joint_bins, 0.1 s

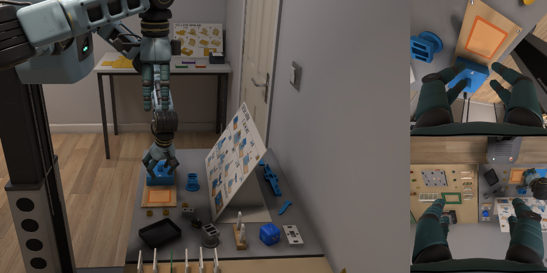R joints 1 97 18 128 -73 101 130, 343 -338 1291, 0 0 -100, 0 100 0, 112, tips 19 -66 131, 19 66 131, -19 66 131, -19 -66 131. L joints 52 0 -102 70 -119 85 -75, 323 -4 897, -13 27 -96, -91 -42 0, 42, tips 19 29 131, 19 -29 131, -19 -30 131, -19 30 131. Torso joints 918. Base. Camera 387 -1146 1572, 7 90 -43, 100 -7 2

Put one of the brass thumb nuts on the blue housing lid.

128 128 128 128 128 128 128 255 128 128 128 128 128 128 128 128 128 128 128 128 124 126 136 120 130 125 153 97 128 128 128 128 128 128 128 128 128 128 128 128 128 128 128 128
